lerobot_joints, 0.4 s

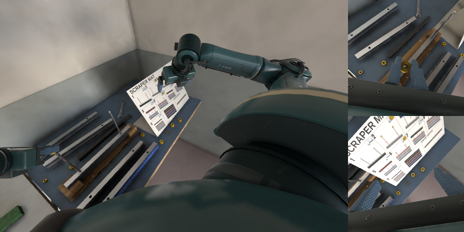R joints 56 77 -45 126 -117 88 61, 449 -364 308, 51 -15 -85, -30 -96 0, 110. L joints 42 38 -41 114 -129 72 12, 518 110 235, 52 -44 -73, -65 -76 0, 19. Torso joints 436. Base. Camera 89 -54 606, 53 -46 -71, -66 -75 0
{"right_j1.pos": 55.9, "right_j2.pos": 77.0, "right_j3.pos": -45.5, "right_j4.pos": 125.8, "right_j5.pos": -117.5, "right_j6.pos": 87.7, "right_j7.pos": 60.5, "right_grip.pos": 100, "left_j1.pos": 41.6, "left_j2.pos": 38.2, "left_j3.pos": -41.3, "left_j4.pos": 113.5, "left_j5.pos": -129.0, "left_j6.pos": 72.5, "left_j7.pos": 11.7, "left_grip.pos": 17, "t1.pos": 435.7, "forward.pos": 0.0, "left.pos": 0.0, "turn_left.pos": 0.0}

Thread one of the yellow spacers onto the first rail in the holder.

{"right_j1.pos": 55.9, "right_j2.pos": 77.1, "right_j3.pos": -45.4, "right_j4.pos": 125.9, "right_j5.pos": -117.4, "right_j6.pos": 87.7, "right_j7.pos": 60.5, "right_grip.pos": 100, "left_j1.pos": 42.3, "left_j2.pos": 38.0, "left_j3.pos": -41.4, "left_j4.pos": 113.6, "left_j5.pos": -128.7, "left_j6.pos": 73.6, "left_j7.pos": 12.1, "left_grip.pos": 12, "t1.pos": 435.3, "forward.pos": 0.0, "left.pos": 0.0, "turn_left.pos": 0.0}
